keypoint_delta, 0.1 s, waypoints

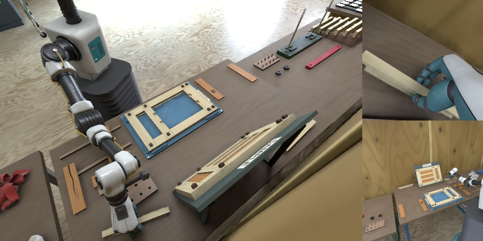R -205 720 106, 0 100 0, 31 0 -95, 19, tips 15 29 125, 24 61 125, 6 65 125, -10 40 66, -21 39 59. Base. Camera 1560, -5 79 61, 100 6 0

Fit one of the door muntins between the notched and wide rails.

R500501501505500484494500515t501513496i499497499m500494498r500500498l500500499 B500500500
